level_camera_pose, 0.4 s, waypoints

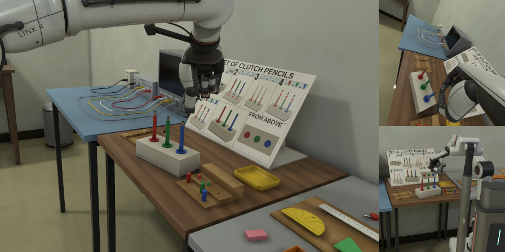R 11 221 766, -2 100 -1, 2 1 100, 0, tips 24 55 155, 27 76 157, 9 64 89, -14 61 80, -31 59 73. Camera 388, 2 32 95, 100 -6 0
R503555441498600499502501600000t500500500i500500500m500500500r500500500l500500500

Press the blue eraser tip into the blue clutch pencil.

R501556445499600500507500600000t501509496i501492496l501500501
